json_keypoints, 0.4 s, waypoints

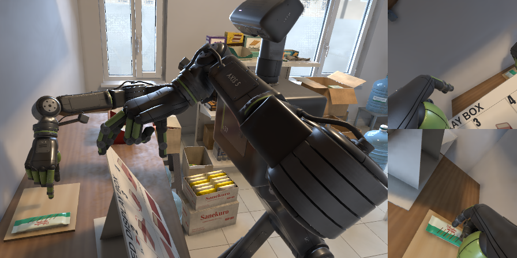R 592 -98 93, -1 2 -100, 9 100 2, 43, tips 15 7 125, 15 87 125, 6 43 74, -10 41 65, -21 39 59. L 392 159 331, 25 2 -97, -97 -5 -25, 96, tips 16 12 123, 23 -101 126, 6 -106 126, -10 -40 66, -21 -39 59. Base. Camera 442 634 597, -30 -86 -42, -95 30 7
{"right": {"points": [594.1, -100.9, 212.7, 589.6, -129.8, 92.1, 595.3, -66.7, 93.4], "thumb": [14.8, 6.6, 124.5], "index": [15.0, 86.9, 125.0], "middle": [6.3, 43.1, 73.8], "ring": [-9.9, 40.7, 65.5], "little": [-21.4, 39.3, 59.3]}, "left": {"points": [361.6, 156.3, 447.1, 335.7, 155.5, 316.3, 447.8, 161.7, 345.6], "thumb": [15.6, 12.1, 123.1], "index": [23.1, -101.2, 125.7], "middle": [6.4, -106.3, 125.7], "ring": [-9.5, -39.8, 65.6], "little": [-20.9, -39.3, 59.2]}, "base": [0.0, 0.0, 0.000]}

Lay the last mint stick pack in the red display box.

{"right": {"points": [623.8, -47.7, 208.2, 625.9, -80.5, 88.4, 625.4, -16.1, 88.0], "thumb": [14.9, 5.7, 124.5], "index": [15.1, 86.5, 125.0], "middle": [6.4, 43.8, 73.2], "little": [-20.9, 38.6, 58.6]}, "left": {"points": [361.7, 157.5, 446.7, 335.7, 156.6, 316.0, 447.8, 162.8, 345.2], "thumb": [15.6, 11.4, 123.8], "index": [23.5, -105.4, 124.0], "middle": [6.5, -106.5, 125.6], "ring": [-9.6, -40.3, 65.2], "little": [-21.0, -39.3, 58.8]}, "base": [0.0, -0.1, 0.000]}
